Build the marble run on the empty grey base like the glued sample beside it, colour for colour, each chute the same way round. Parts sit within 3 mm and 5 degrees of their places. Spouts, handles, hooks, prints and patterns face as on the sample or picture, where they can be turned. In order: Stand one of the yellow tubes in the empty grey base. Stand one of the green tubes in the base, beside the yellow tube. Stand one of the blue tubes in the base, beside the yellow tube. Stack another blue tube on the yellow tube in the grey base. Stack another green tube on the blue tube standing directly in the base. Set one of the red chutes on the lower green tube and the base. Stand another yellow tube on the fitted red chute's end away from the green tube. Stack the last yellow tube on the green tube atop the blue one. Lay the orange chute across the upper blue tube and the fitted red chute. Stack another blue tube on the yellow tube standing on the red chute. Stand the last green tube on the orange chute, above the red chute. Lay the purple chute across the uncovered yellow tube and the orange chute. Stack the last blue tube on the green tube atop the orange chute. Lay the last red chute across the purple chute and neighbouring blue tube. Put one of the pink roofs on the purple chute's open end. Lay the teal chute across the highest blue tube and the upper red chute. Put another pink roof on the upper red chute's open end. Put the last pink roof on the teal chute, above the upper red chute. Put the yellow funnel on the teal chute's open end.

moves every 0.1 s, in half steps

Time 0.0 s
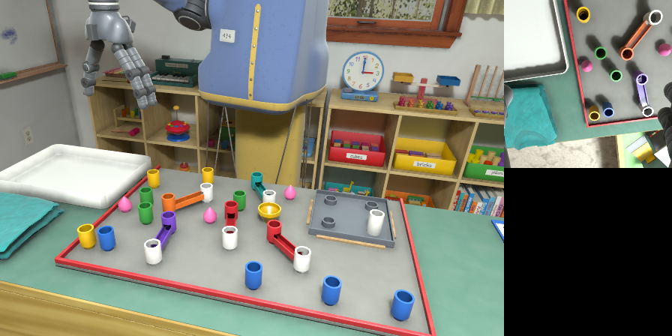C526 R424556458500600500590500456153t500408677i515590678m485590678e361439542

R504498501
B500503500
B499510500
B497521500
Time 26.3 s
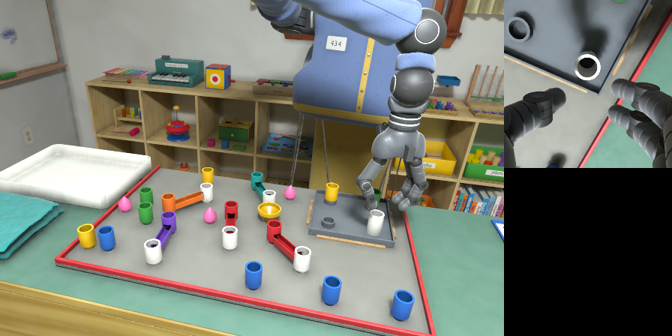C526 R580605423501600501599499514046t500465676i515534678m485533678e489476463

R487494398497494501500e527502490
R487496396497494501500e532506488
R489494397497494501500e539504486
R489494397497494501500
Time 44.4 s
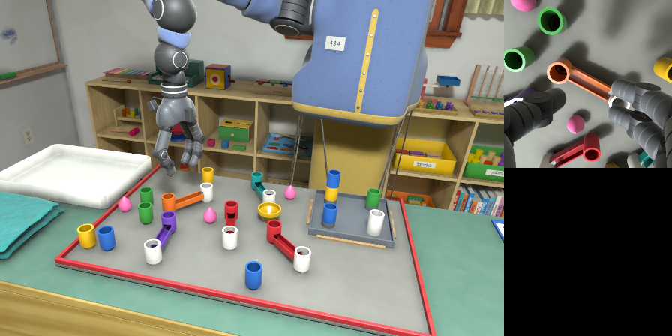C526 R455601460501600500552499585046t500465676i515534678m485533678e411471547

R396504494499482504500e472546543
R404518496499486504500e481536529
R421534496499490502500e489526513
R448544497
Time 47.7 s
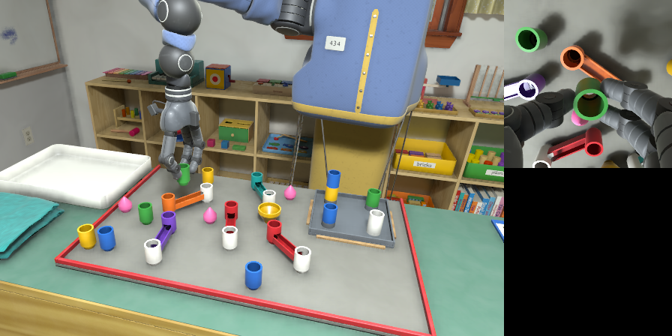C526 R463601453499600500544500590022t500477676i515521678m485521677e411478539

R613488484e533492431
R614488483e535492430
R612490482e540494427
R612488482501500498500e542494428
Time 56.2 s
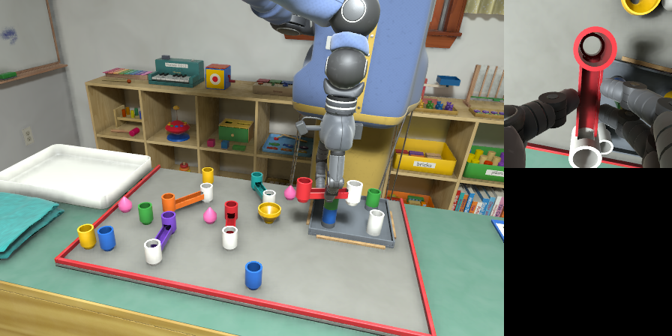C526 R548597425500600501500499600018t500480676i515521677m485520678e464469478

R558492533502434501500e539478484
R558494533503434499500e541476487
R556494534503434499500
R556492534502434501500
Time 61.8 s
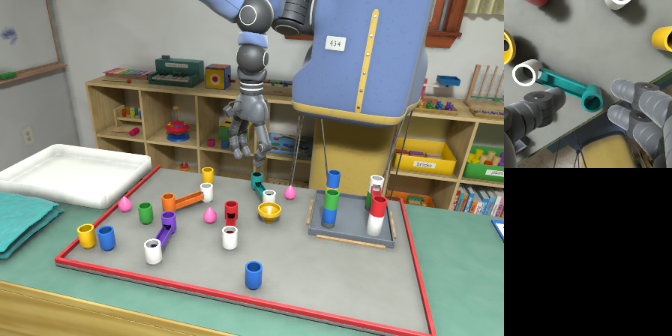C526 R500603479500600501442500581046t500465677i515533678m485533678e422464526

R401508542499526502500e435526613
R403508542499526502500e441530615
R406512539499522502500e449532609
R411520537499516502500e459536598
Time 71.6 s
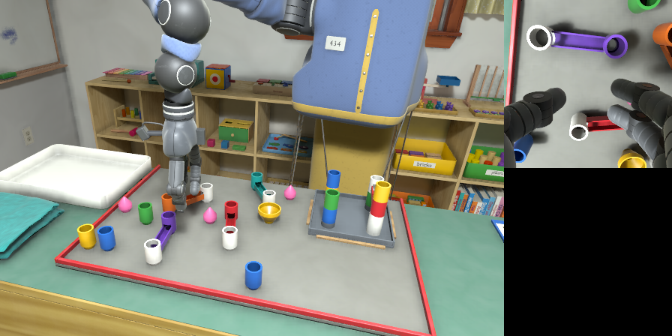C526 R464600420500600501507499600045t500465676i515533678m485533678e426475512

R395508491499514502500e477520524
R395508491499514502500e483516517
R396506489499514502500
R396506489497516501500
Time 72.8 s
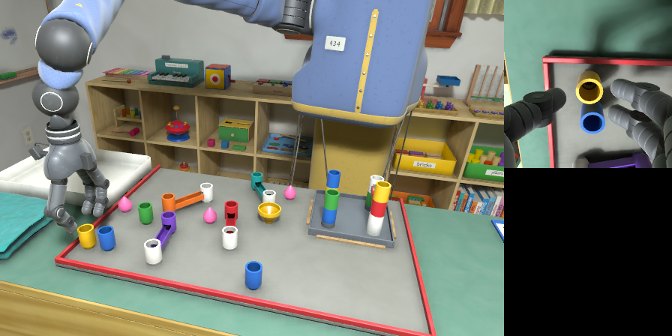C526 R412612415500600500528500596045t500465676i515533678m485533678e420487517

Re502506494
hold
hold
hold
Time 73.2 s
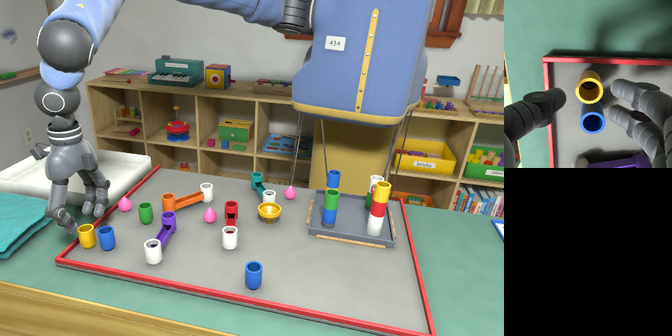C526 R412612415500600500527500596045t500465676i515533678m485533678e420487517

R501510503t500504500i500495500m500495500
R501524503
R501534503t500504500i500495500m500495500
R504534501t500504500i500495500m500495500e496540492
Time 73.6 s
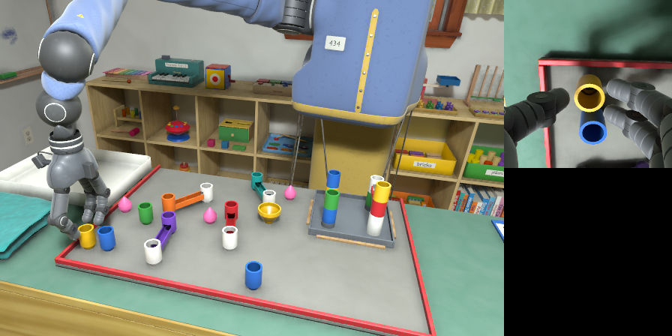C526 R412618415500600500527500596037t500469676i515528678m485528678e419489516

R504524501t500504500i500495500m500495500e496540494
R504514501t500504500i500495500m500495500e494536500
Rt500504500i500495500m500495500
Rt500504500i500495500m500495500
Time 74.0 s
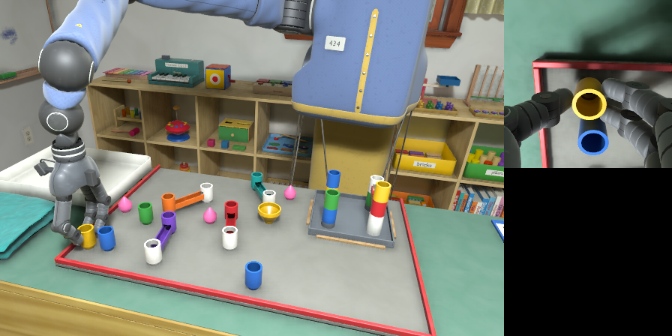C526 R412621415500600500528500596027t500474676i515523678m485523678e418495517

Rt500501500i500495500m500495500
Rt500503499i500497499m500497499
R502494501t500514495i500490496m500490496
R501478503t500524490i500484493m500484493
R504456501t500526489i500482492m500482492
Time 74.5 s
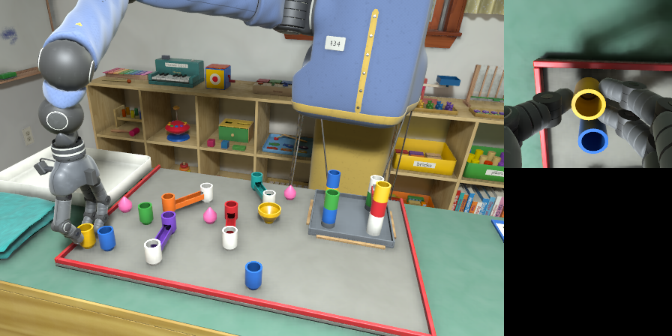C526 R412620415500600500527500596023t500475676i515520678m485520678e418494517

R512428502i500481493m500481493
R526412505
R554422510
R584444514e504470506
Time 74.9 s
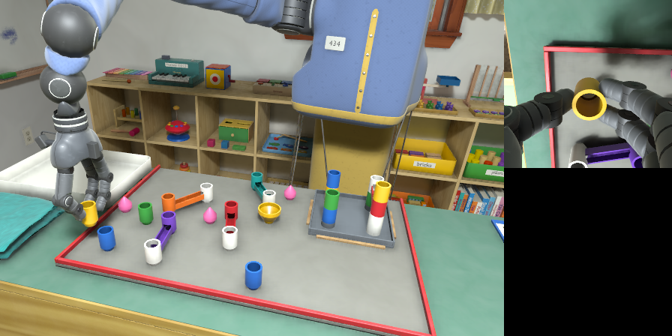C526 R417605416499600499527501596022t500476675i515520678m485520678e418486521

R603466519e506478500
R610476519
R612482520
R612482518
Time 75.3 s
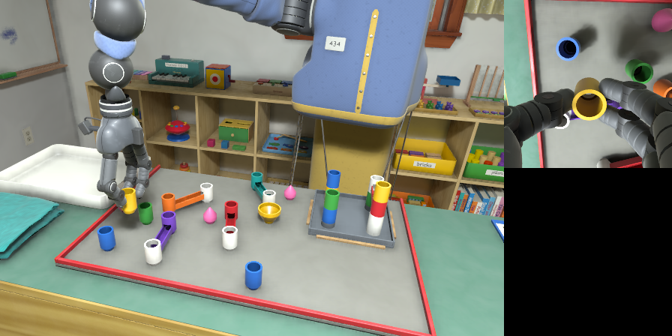C526 R439599419499600500527501596022t500476675i515520678m485520678e419482521

R614482521503500497500
R614482521e519484477
R614482519e531458471
R614482519e531460471
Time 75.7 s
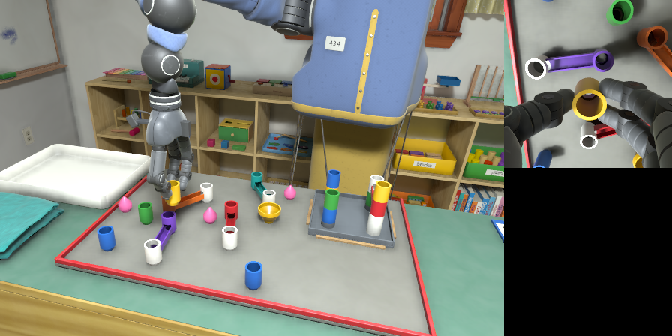C526 R463596423499600501528500596022t500476675i515520678m485520678e423476517

R614482521e527478471
R612484520e526492469
R612482520e527494465
R612482520e530494462
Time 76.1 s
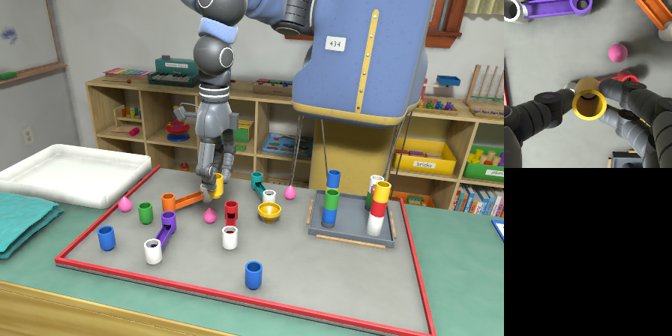C526 R486593427499600501528500596022t500476675i515520678m485520678e429472511

R614482519e533492461
R614482521
R614480521503500499500
R612482520e554472455
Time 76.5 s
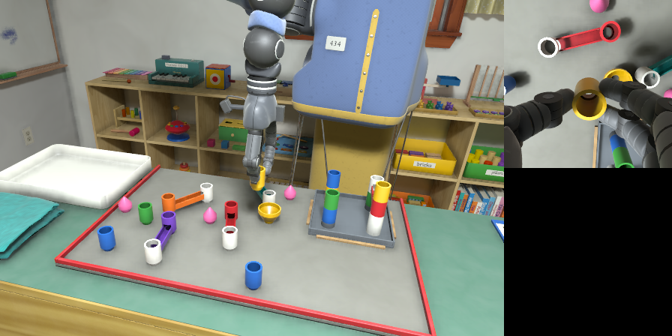C526 R510589431499600501528499596022t500476675i515520678m485520678e437469502

R612482518e566452457
R612482520e564462457
R612482520e558484455
R612486520e556494454
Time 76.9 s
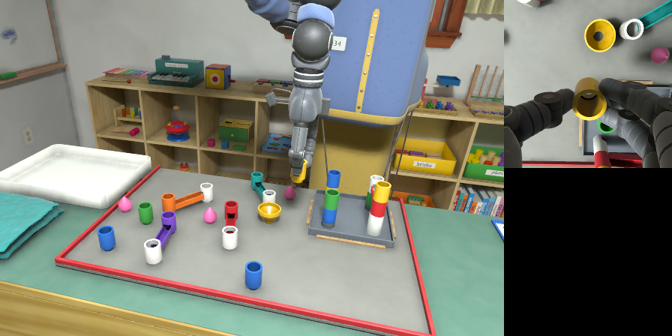C526 R533586435499600502528499596022t500476675i515520678m485520678e452461492

R606492518e556502454
R596502516e554508455
R564520512e533520465
R528532505e509524480
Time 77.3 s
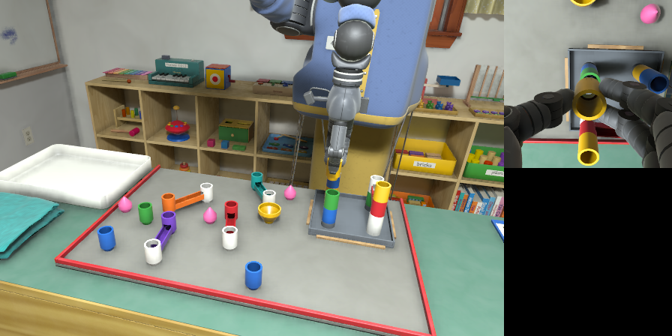C526 R552587438499600502528499596022t500476675i515520678m485520678e463461482

R506524502501500498500e497522490
hold
hold
hold
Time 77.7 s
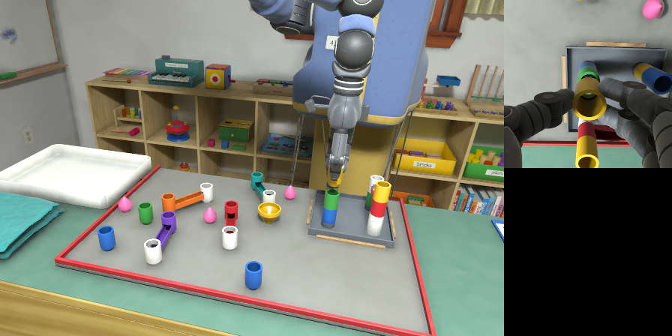C526 R552590438500600502528498596022t500476675i515520678m485520678e463463481

R503504503
R503512503
R502518501
R502518501
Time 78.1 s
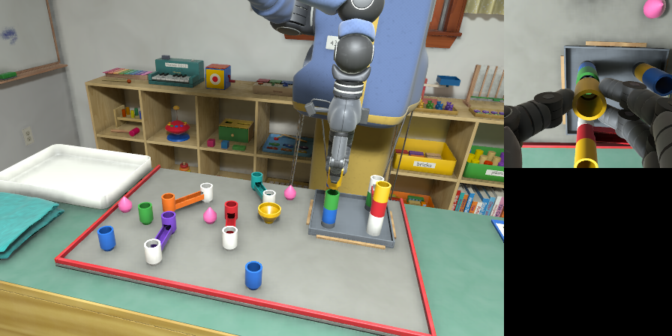C526 R552593438500600502528498596022t500476675i515520678m485520678e463465480

R504516501
R503514503498500499500
R502514501
R502516501
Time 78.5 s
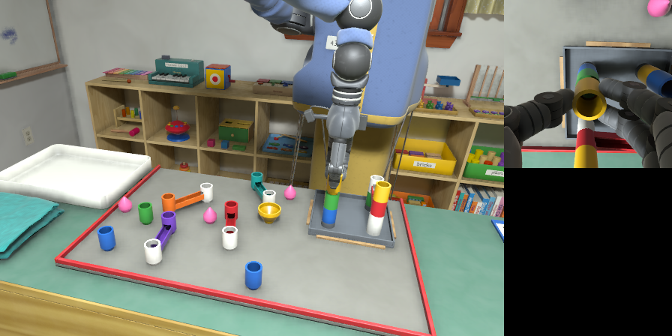C526 R552597438500600501528499596022t500476675i515520678m485520678e463468479

R502518501
R502520501
R502516501
hold
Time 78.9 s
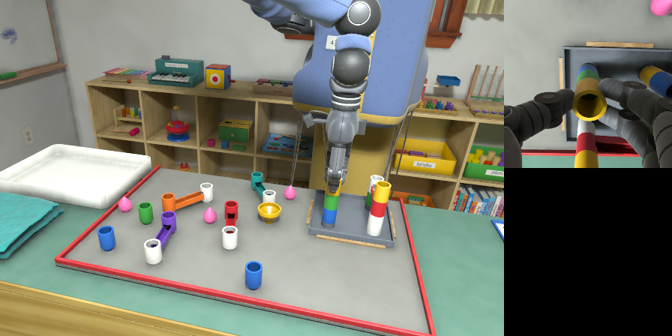C526 R552599438500600501528499596022t500477675i515520677m485520677e463470479

hold
R502504501t500512496i500490497m500490497
R502498501t500499500i500499500m500499500
R504496501t500499500i500501500m500501500
Rt500498500i500503500m500503500
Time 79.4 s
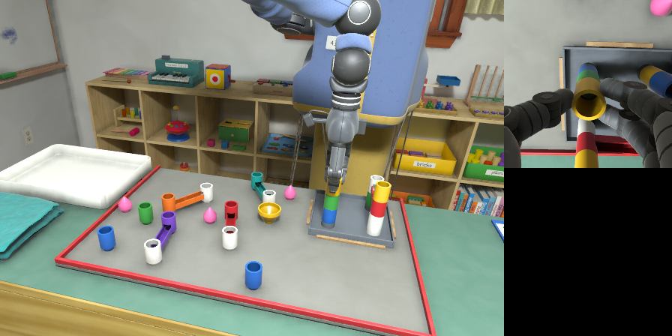C526 R552599438500600502528498596024t500475676i515521678m485521678e463470479

Rt500497500i500504500m500504500
Rt500492500i500510500m500510500
Rt500494500i500506500m500506500
R502488501t500497501i500505500m500505500
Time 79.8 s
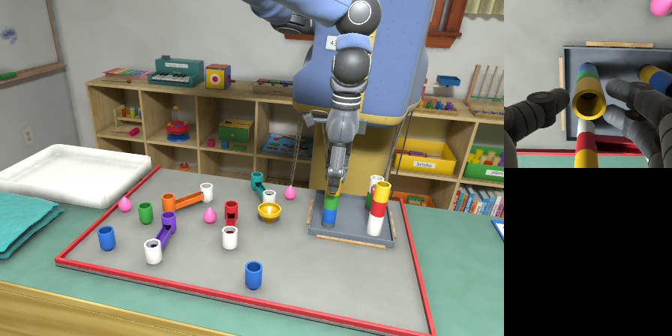C526 R552598438500600501528499596039t500468676i515529678m485529678e463470479

R502470501e503478510
R488450504500502500500
R470434508500506500500
R445446513500522500500
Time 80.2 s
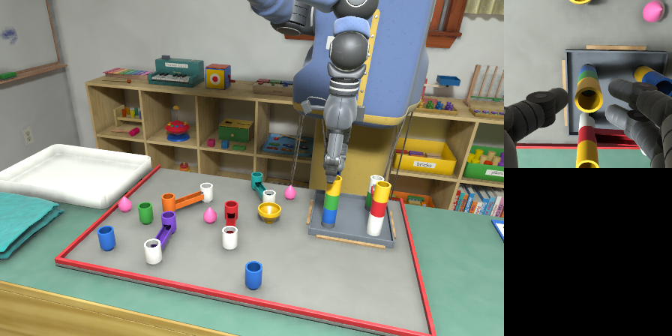C526 R549589439500600501529499596040t500468677i515530678m485530678e460463484

R428474519502544501500
R419502519502558501500e432516548
R420514517499562502500e435522547
R424516518499564502500e439524547
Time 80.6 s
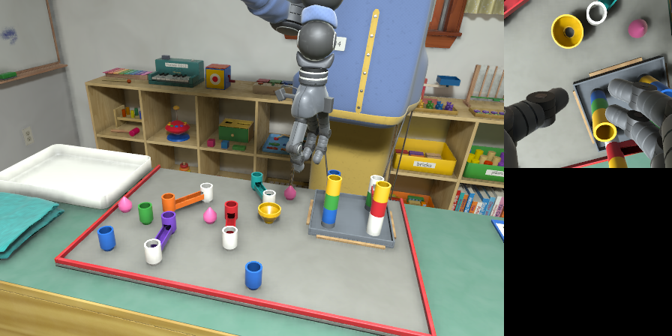C526 R533588443501600501562499578040t500468677i515530678m485530678e446464495

R426516519500564500500
R426516519500564500500
R424520518501564503500
R426518519501564503500e449526550
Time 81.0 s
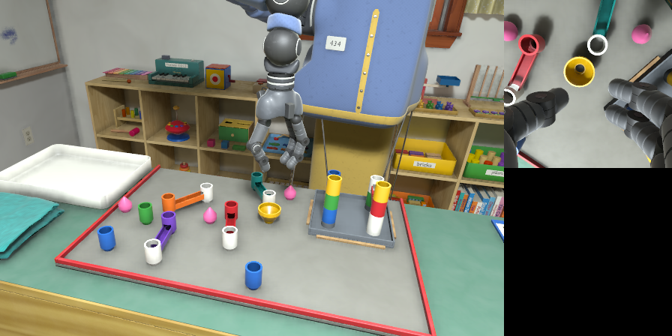C526 R516592447501600501591499541040t500468677i515530678m485530678e433471505

R426516517499562502500e449524554
R426516519499562502500e449526556
R424518518499564502500e453526556
R424518518499564502500e464504555
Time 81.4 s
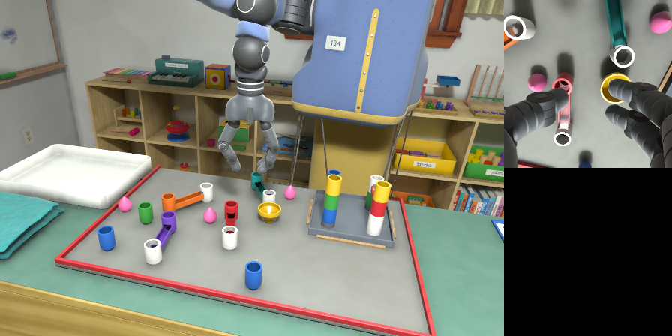C526 R502595450501600500600499501040t500468677i515530678m485530678e423475517

R426518517500564500500e470492557
R426516519500564500500e470502555
R426516519499562502500
R424516518501562503500
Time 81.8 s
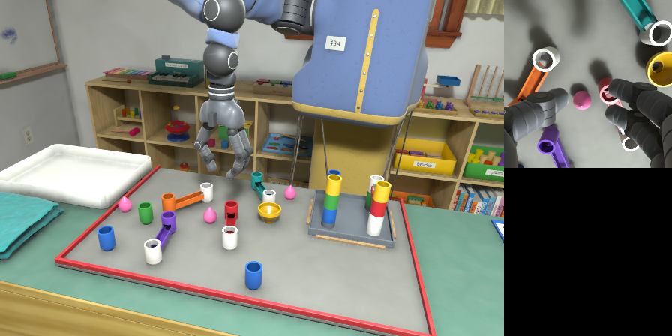C526 R484600454501600500587499450040t500468677i515530678m485530678e416476529

R424518518502564501500
R425524516500558500500
R424532518499548502500e472530550
R442538516499530502500
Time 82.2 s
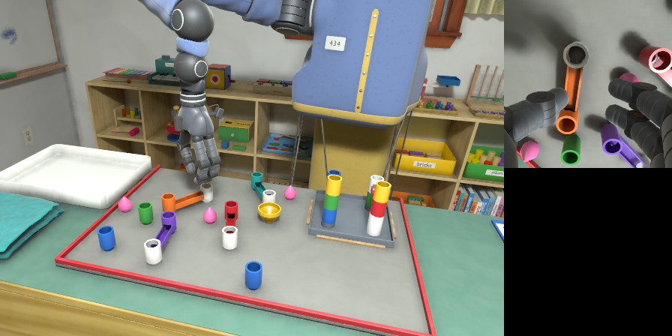C526 R467606458501600500559500419040t500468677i515530678m485530678e410482541

R470538508499512502500
R490526503
R500510500499500502500
hold
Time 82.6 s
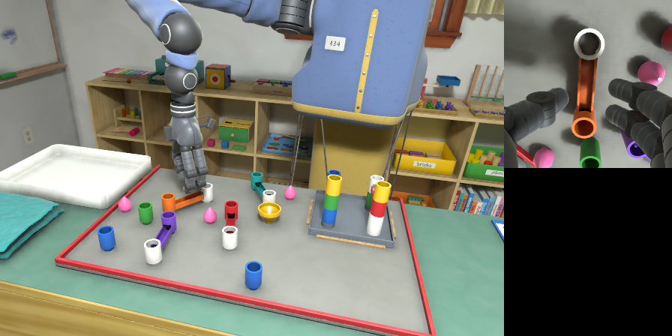C526 R462612459500600500554500416040t500468677i515530678m485530678e408486542

hold
R504500501t500501500m500499500
R503516503t500505500i500495500m500495500
R501536503
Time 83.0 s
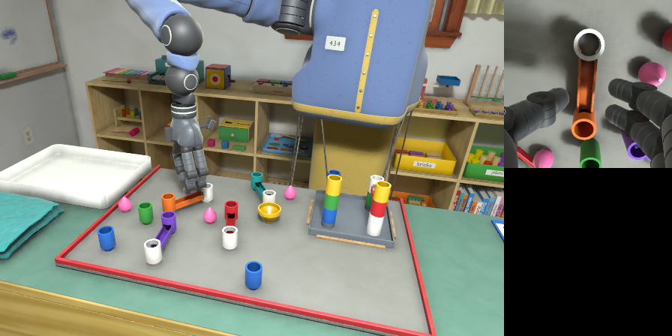C526 R462614459500600500554500416038t500469677i515530678m485529678e408487542

R501546503t500505500m500495500
R503546503t500505500i500495500m500495500e500526489
R504536501t500505500i500495500m500495500
R502520501t500505500m500495500
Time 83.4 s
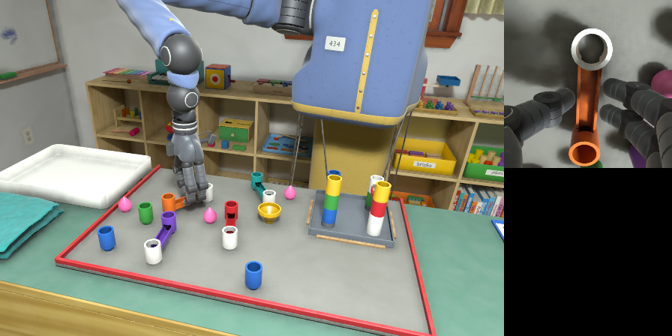C526 R462623459500600500554500416025t500476677i515524678m485523678e408492539

R502506501t500505500i500495500m500495500
Rt500501500i500495500m500500501
Rt500505498i500497499m500496499
Rt500515494i500490496m500489496
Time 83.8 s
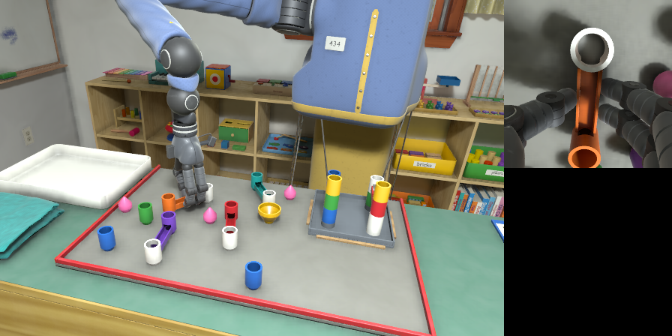C526 R462624459500600500554500416021t500478677i515521678m485521678e408493539

R502496501t500524489i500483493m500482492
R502480501t500525488i500481492m500481492
R508462501500498500500t500525489m500480492
R533442503500492500500t500524489i500481492
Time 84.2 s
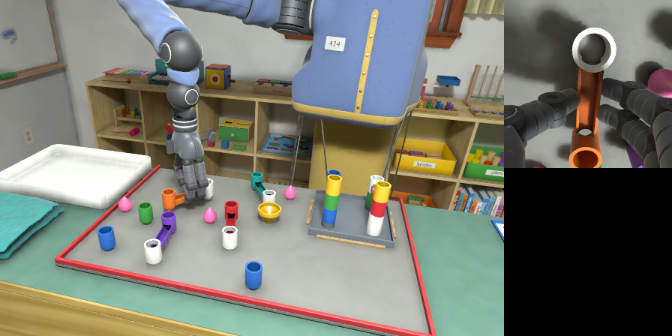C526 R463620459500600500555500416018t500480676i515520678m485520678e408491540

R560434504500482500500e514462484
R582442503500464500500e522462467
R592458503502448501500e527468452
R599470503502438501500e529476447
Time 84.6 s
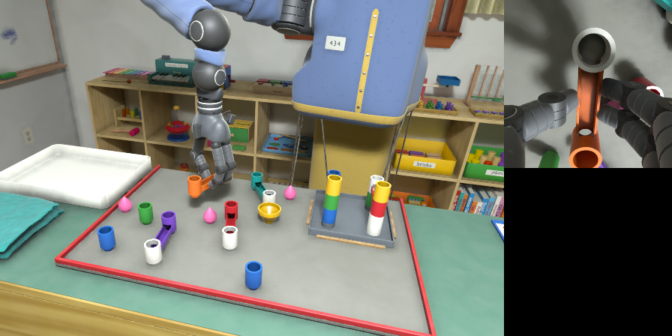C526 R480609460500600500577500436018t500480676i515520677m485520678e412483534

R599472503501436498500e534474446
R598474504501436498500e536476447
R596474504501434498500e538476445
R598476504501434498500e541478442
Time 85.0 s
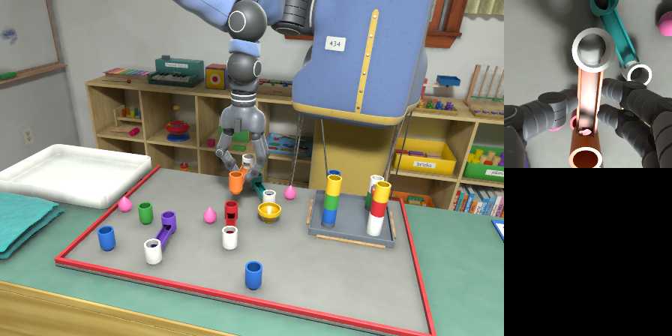C526 R500604460500600500598500479018t500480676i515520677m485520678e420477521

R598474504501436498500e543478443
R596474504501436498500e548478442
R596474504501436498500e551476444
R598474504501436498500
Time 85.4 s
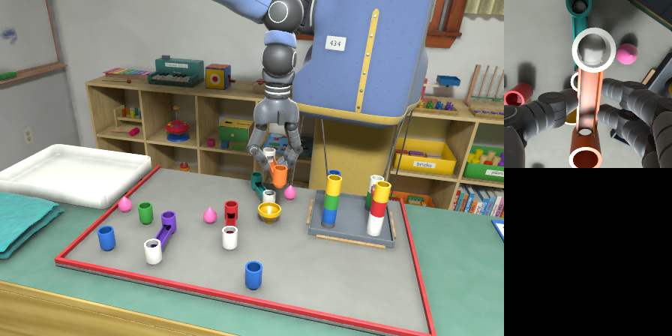C526 R520599461501600501597499526018t500480676i515520677m485520678e432470508

R598474504500436500500
R598474504500436500500
R598476504501436498500e565476446
R598476504503436499500e569474448
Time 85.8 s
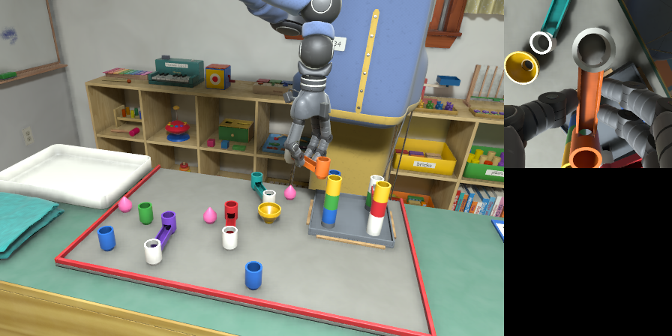C526 R541595461501600501574499568018t500480676i515520677m485520678e446465494

R596474504501436498500e572476451
R596474504501436498500e573478454
R598476504501438498500e577478455
R600486505500450500500e583486451
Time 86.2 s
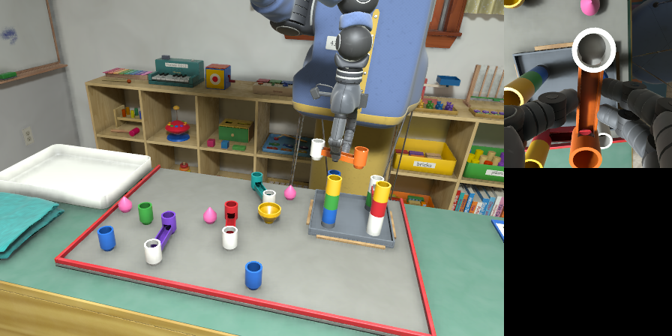C526 R561590462500600502536498593018t500480676i515520677m485520678e464458483

R594496505500464500500e578496453
R567514502501480498500e551512463
R532526500e523526476
R508520501
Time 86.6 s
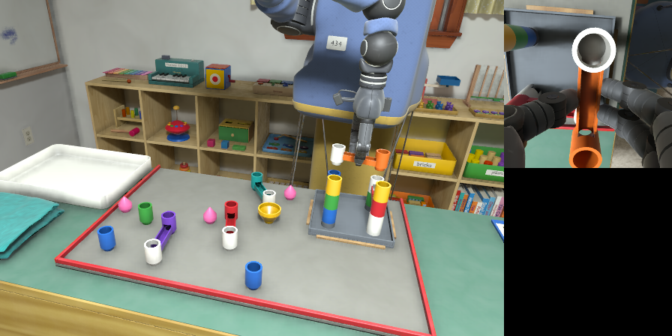C526 R572593462500600503524498597018t500480676i515520677m485520678e477459475

hold
R501498503
hold
hold
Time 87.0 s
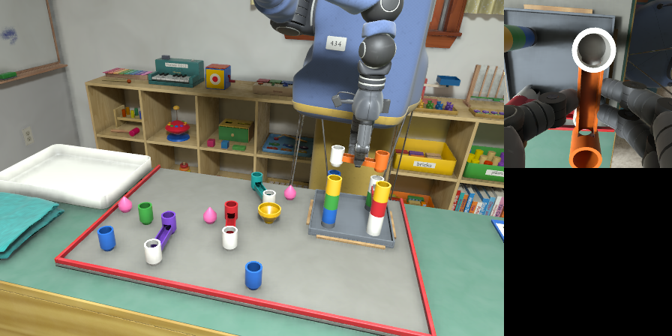C526 R572594462500600502524498597018t500480676i515520677m485520678e476460475

hold
R502504501
R502512501
R503516499
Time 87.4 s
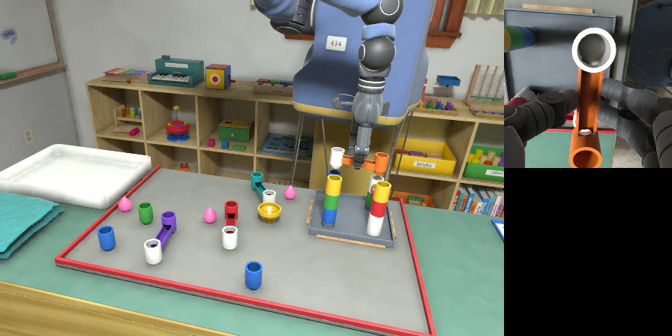C526 R572596462500600502524497597018t500480676i515520677m485520678e477462474

R503518499
R502516501
R503516503
R503516503
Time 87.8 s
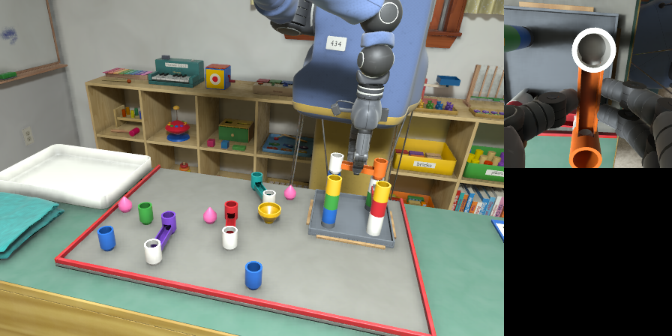C526 R572600462500600503524497597018t500480676i515520677m485520678e477465472

R502520501
R502522501
R504522501
R504518501
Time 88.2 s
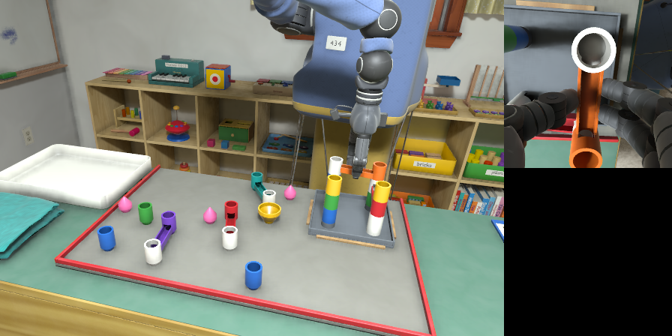C526 R572602462500600502524498597018t500480675i515520677m485520677e477467471

hold
hold
R504506501t500512495i500490497m500490497
R504498501t500499500i500499500m500499500
R504498501t500498500i500501500m500501500
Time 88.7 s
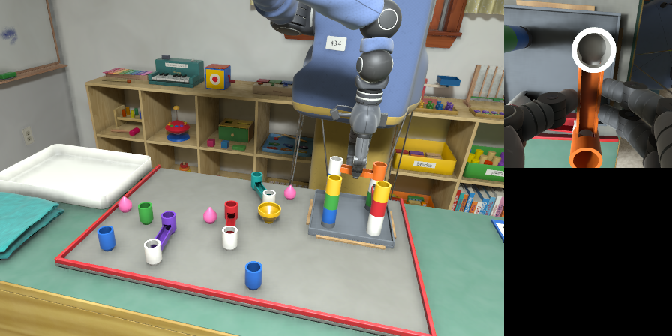C526 R572602462500600502524497597019t500479675i515521677m485521677e477467471

Rt500498500i500502500m500502500
R503498503t500497500i500503500m500504500
Rt500493500i500508500m500508500
Rt500491501
